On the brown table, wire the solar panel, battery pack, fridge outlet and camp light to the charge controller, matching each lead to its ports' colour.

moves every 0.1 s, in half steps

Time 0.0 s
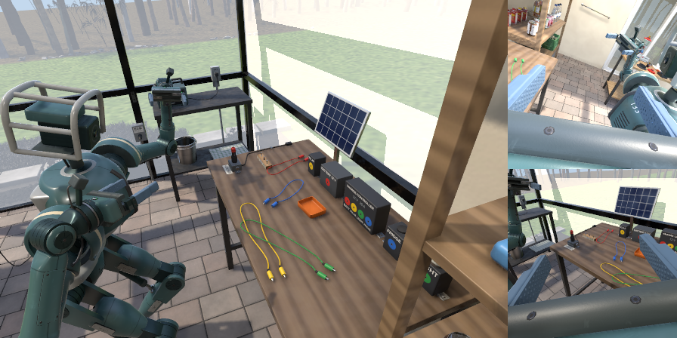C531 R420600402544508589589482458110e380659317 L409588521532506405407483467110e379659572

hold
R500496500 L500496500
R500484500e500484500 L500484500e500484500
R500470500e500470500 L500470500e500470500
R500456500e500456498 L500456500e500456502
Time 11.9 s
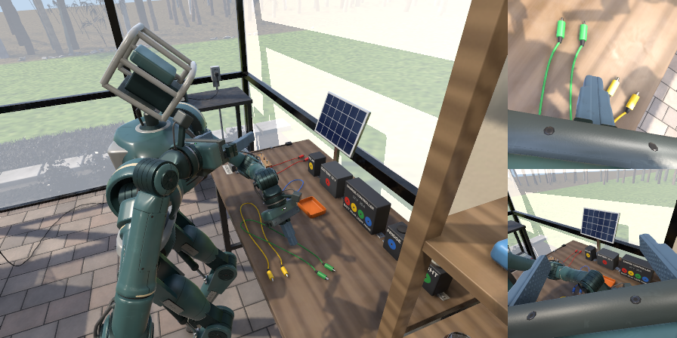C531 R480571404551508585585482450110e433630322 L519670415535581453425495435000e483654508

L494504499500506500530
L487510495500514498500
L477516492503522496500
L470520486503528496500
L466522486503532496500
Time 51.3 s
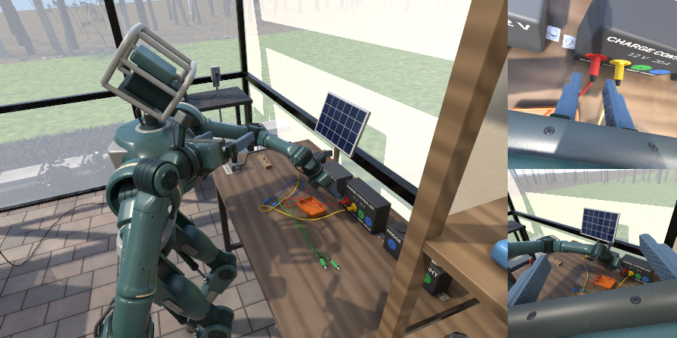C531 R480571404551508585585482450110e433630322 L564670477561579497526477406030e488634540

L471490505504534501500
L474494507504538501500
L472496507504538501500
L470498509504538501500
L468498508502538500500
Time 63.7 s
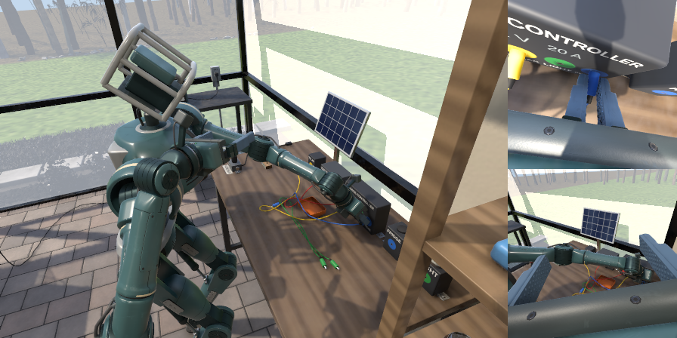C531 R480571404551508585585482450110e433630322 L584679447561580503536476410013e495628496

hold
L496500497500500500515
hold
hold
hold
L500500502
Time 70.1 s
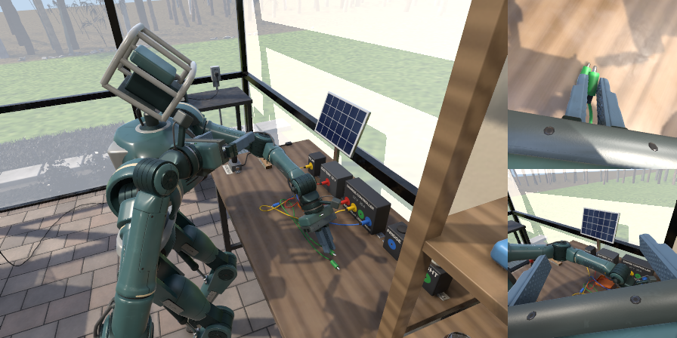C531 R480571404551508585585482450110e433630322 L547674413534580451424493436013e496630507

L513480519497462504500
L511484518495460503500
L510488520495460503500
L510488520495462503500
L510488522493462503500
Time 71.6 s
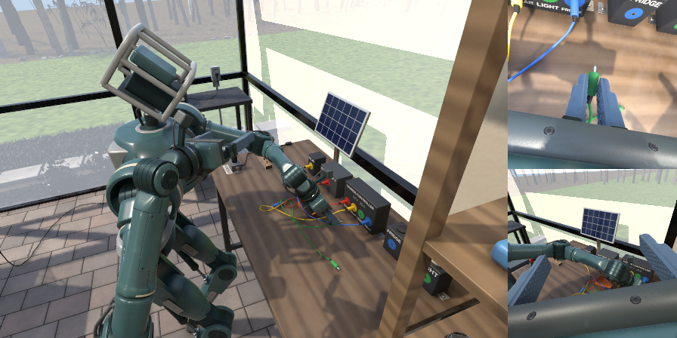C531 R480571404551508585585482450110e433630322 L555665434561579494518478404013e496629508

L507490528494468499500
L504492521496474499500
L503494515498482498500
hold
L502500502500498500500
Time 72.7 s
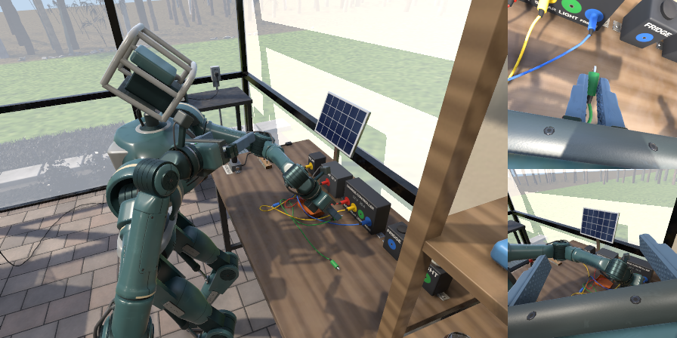C531 R481571403551508585585482450110e434630321 L556664437562578502534475409013e497629506

B506483500
B508478500
B510474499
B511471499
B512468500
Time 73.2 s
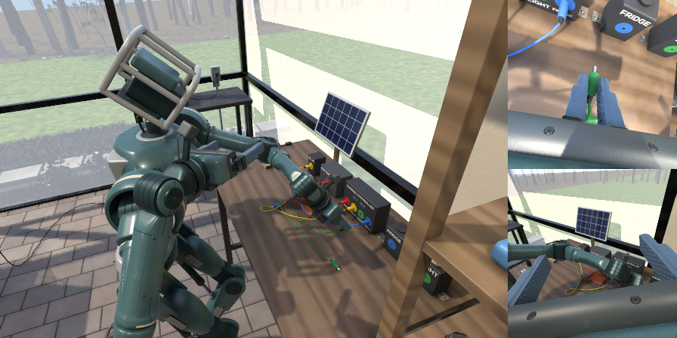C531 R486571390552508585585482450110e438630309 L561664423562578502534476409013e502629494

B513466500
B514464499
B515463499
B515462500
B515462500
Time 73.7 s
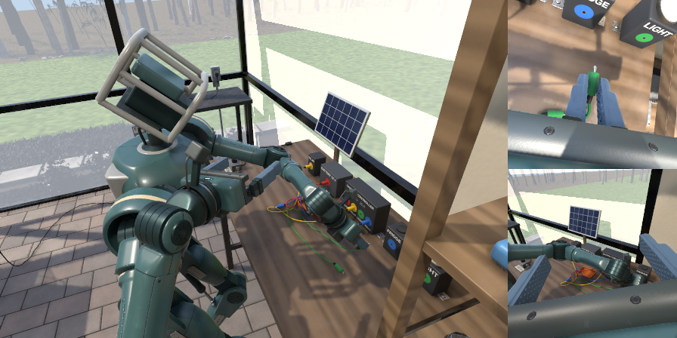C531 R493571370552508585585482450110e445630290 L569664404562578502534476409013e509629475

B514463499
B514465499
B513467500
B512469500
B510473500
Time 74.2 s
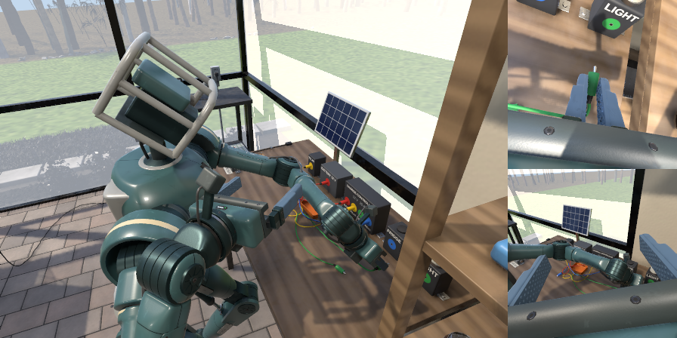C531 R500571352552508585585482450110e452630272 L576664385562578502533476409013e516629456

B509477499
B507481500
B506485500
B504490500
hold
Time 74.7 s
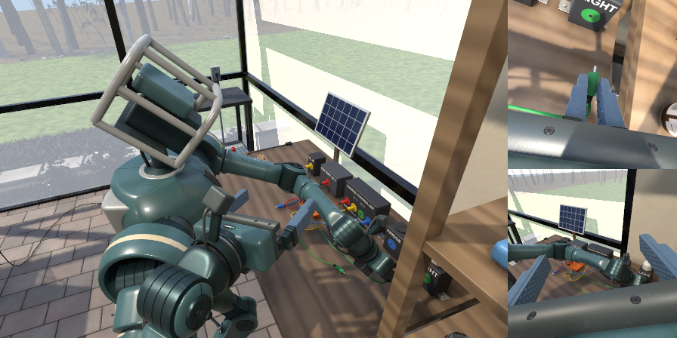C531 R504571343552508585585482450110e456630262 L579664377562578502533476409013e520629447

hold
hold
hold
hold
L511512506e503490505
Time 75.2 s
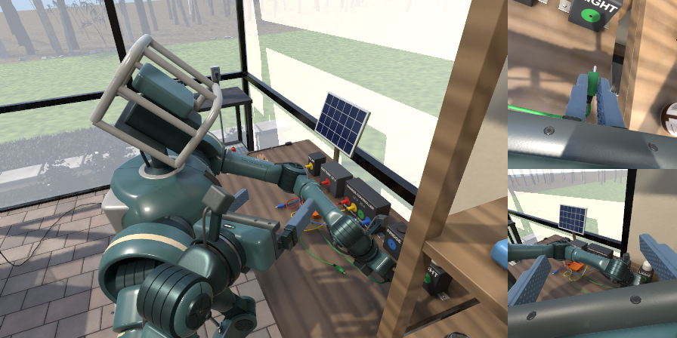C531 R503571344552508585585482450110e456630262 L579664377562578502533476409013e520629447

L526528513e505486507
L545544520
L555554522
L559552525
L557540522500500500500
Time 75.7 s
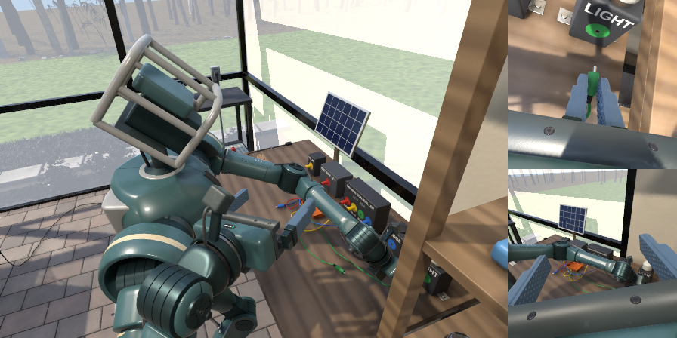C531 R503571344552508585585482450110e456630262 L592676383562579502534476409013e520630447

L549528519
L536518513
L519508506
hold
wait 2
L502500502
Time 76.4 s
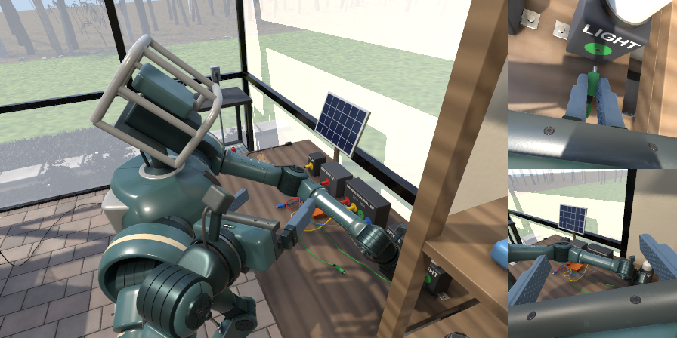C531 R503571344552508585585482450110e456630262 L599679385562578502534476409013e520630444

L504498503500500502500
L508498503
L509498504499500504500
L509500504
L509498504500500502500
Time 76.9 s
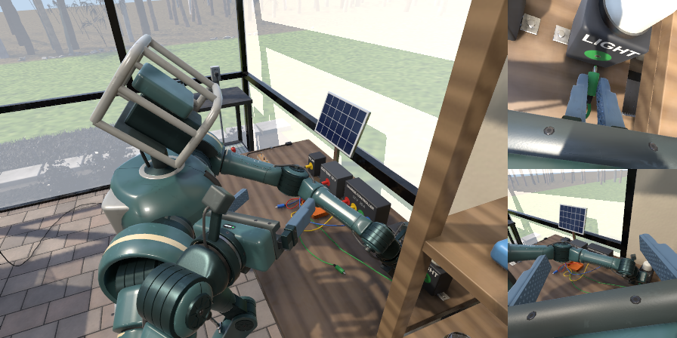C531 R503571344552508585585482450110e456630262 L601679386560580502534476409013e520629443

L508498503500500502500
L508498503
L508500503
L509500504
L509500504
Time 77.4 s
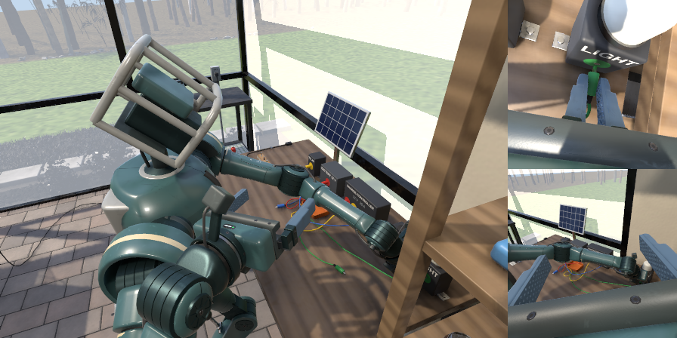C531 R503571344552508585585482450110e456630262 L603679387559580501534476409013e520629442

L509500504
L509500506
L509500508
L511500508500498498500
L514500511
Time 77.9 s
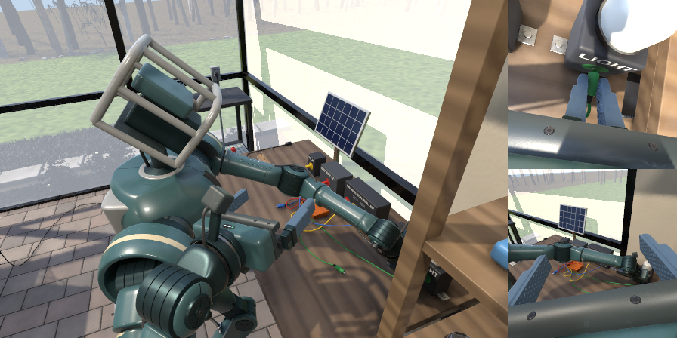C531 R503571344552508585585482450110e456630262 L604679388559581501534476409013e520628441

L514500513503496496500
L516500515
L517500517
L517500517503496496500
L519500520
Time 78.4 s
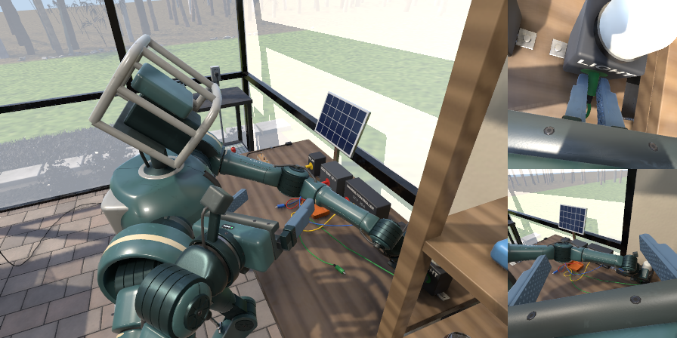C531 R503571344552508585585482450110e456630262 L606679388559580501535476409013e520628440

hold
hold
L508500510503498496500
L500500500500500500500
L498500500
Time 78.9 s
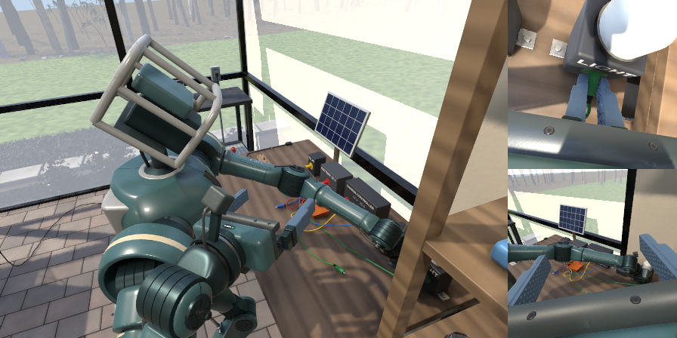C531 R503571344552508585585482450110e456630262 L606679388559581501535476409013e520628440

L498500500
hold
hold
L498500500500500500515
hold
hold
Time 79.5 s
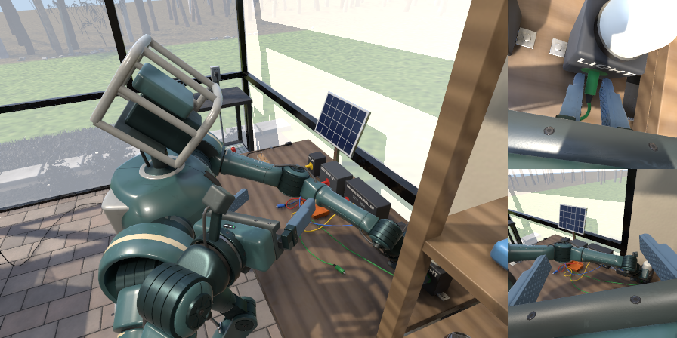C531 R503571344552508585585482450110e456630262 L605679388559580501535476409025e520628440

hold
L498498500
L490486500
L478470500
L462458505500504500500
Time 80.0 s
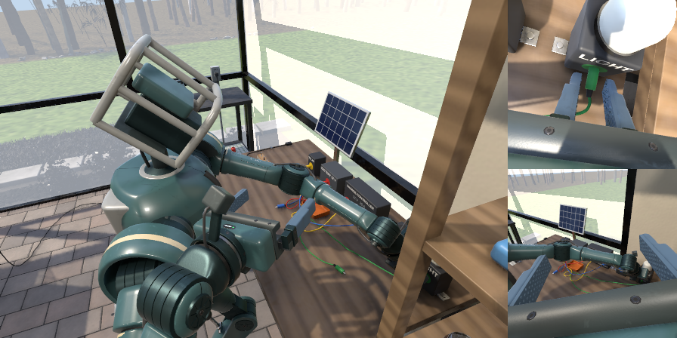C531 R503571344552508585585482450110e456630262 L603676388559581501535476409028e520627443

L453454512500510500503
L456466520502520502500
L461484523504532503500
L465496526504538503500
L464500528504538503500
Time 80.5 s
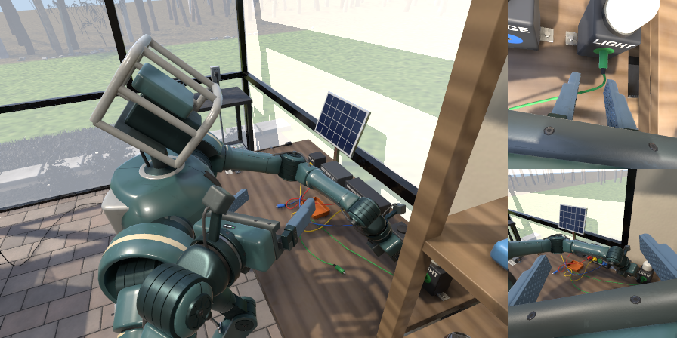C531 R503571344552508585585482450110e456630262 L592668393558581490514477404031e520627462

L462498530502536502500
L462498530502538502500
L462498532504538501500
L462498530504538501500
L464498532502536500500
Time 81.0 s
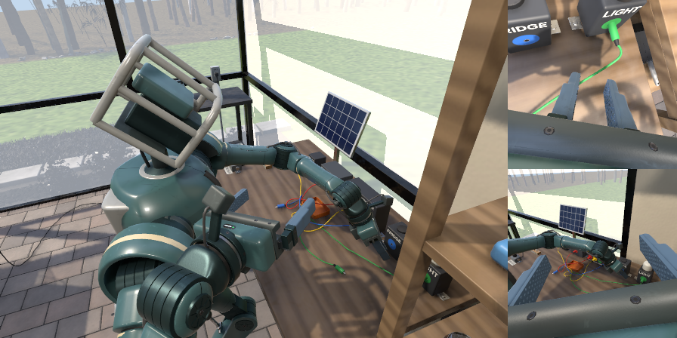C531 R503571344552508585585482450110e456630262 L582667401552581473481480404031e515627480

L463498534502536502500
L463500536502538500500
L463498534502538500500
L463498536502538500500
L465498538504538501500
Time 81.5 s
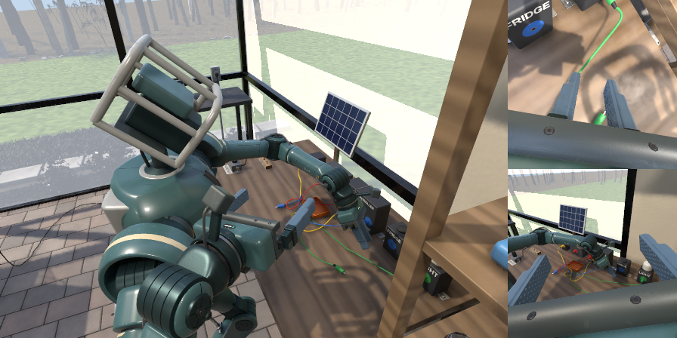C531 R503571344552508585585482450110e456630262 L572666410540582459450482416031e507625494

L467500539504538501500
L469500537502538500500
L471500535502538498500
L471500537502538498500
L469500537502538498500
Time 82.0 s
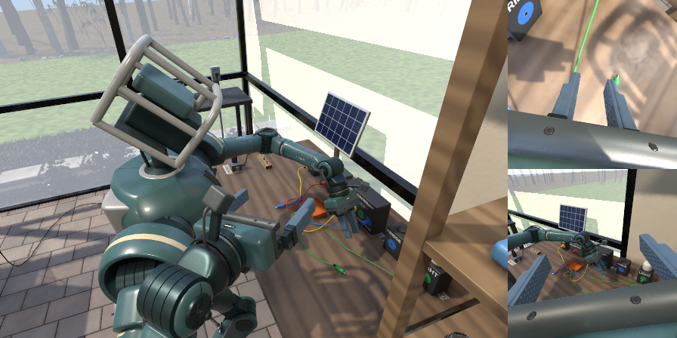C531 R503571344552508585585482450110e456630262 L564666420526582450424485437031e499624503

L471500539502538500500
L471500539500538498500
L472500542500538498500
L472500544502538498500
L472500544502538498500
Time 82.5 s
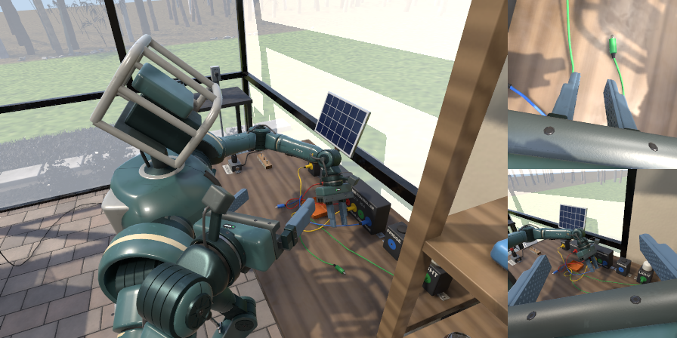C531 R503571344552508585585482450110e456630262 L556666431509583445407488466031e493623509

L472502544500538498500
L472502544500538498500
L472502544500538498500
L472502542500538498500
L472502542500538498500
